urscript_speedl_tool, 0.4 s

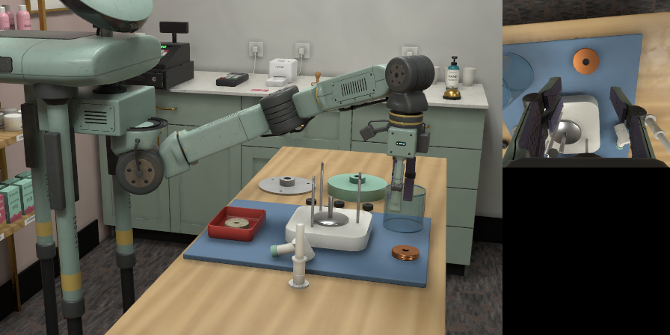R 294 430 1270, -1 100 1, -35 0 -94, 63. Base. Camera 564, 0 28 96, 100 0 0

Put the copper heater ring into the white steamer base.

speedl(in_tool([0.037, 0.003, 0.174, 0.00, 0.00, 0.00]), a=5)
rq_move(120)
set_base([0.000, 0.000, 0.000])
